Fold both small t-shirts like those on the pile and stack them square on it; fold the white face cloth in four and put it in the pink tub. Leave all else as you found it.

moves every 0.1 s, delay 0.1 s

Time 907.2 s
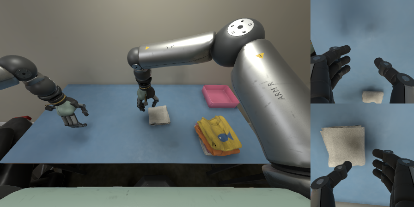C549 R487617351507600501401507487041t500470645i523529647m500529646r477528647e545520317 L400616328514599500500500600048t500534645i523468647m500468647r477468647e357534263 E500549

R503515499501501495500t500503500i500498500r500498500
R503516499501501495500t500502500m500499500
R503516500501501495500t500503500m500499500r500498500
R502515499501501495500t500501500i500499500m500499500
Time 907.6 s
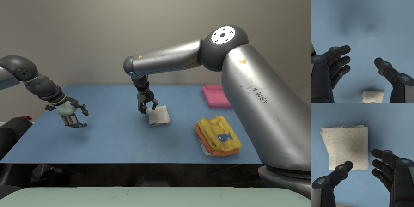C549 R488624351515599501402515489038t500472645i523527647m500528646r477527647e538523317 L400616328514599500500499600048t500534645i523468647m500468647r477468647e357534263 E500549

R502514499501501495500m500498500
R502513499500501495500
R502512499500501497500m500499500
R502511499
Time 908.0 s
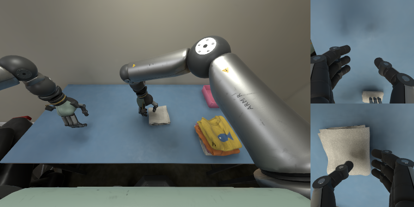C549 R488630351522597501403522491036t500473645i523526647m500526646r477526647e532527316 L400616328514599500500499600048t500534645i523468647m500468647r477468647e357534263 E500549

R502510499
R502510499
R502510499
R502509499
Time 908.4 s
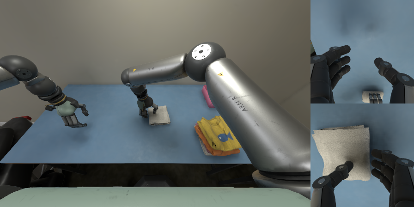C549 R488635351522597502403522491035t500473645i523526647m500526646r477526647e531531317 L400616328514599500500499600048t500534645i523468647m500468647r477468647e357534263 E500549

R502509499
R502507499
R501505499
R501504499
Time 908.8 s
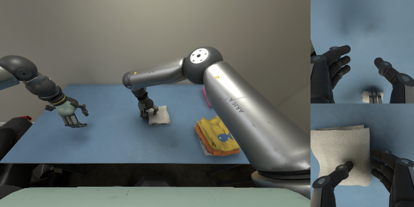C549 R489639351522597502403522491035t500473645i523526647m500526646r477526647e531534317 L400616328514599500500500600048t500534645i523468647m500468647r477468647e357534263 E500549

hold
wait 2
R501500499
R501501499
R502501498
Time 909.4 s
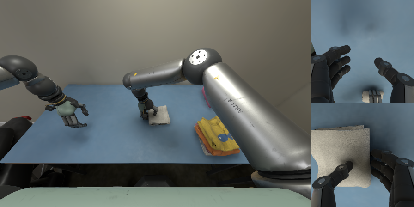C549 R489640351522598502403522491035t500473645i523526647m500526646r477526647e531534318 L400616328514599500500499600048t500534645i523468647m500468647r477468647e357534263 E500549

R502501498
R502501499
R501502499
R501501499t500499500
